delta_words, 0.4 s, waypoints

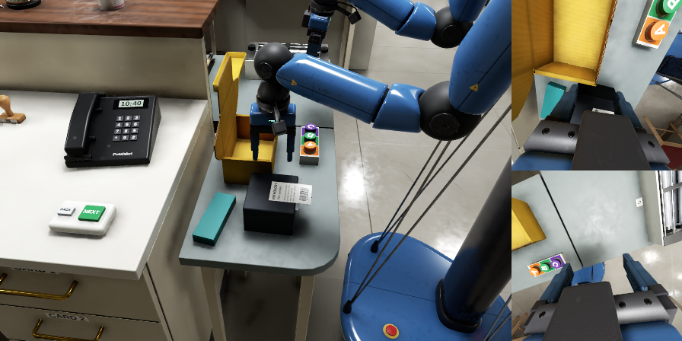R 156 463 1036, -11 99 9, 28 -5 96, 94. L 30 545 686, 0 100 1, 100 0 -8, 68. Base. Camera 657, -1 66 75, 100 2 0

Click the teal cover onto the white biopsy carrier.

R right 0 L left 111 down 8 near 90 cw 11 B500500500
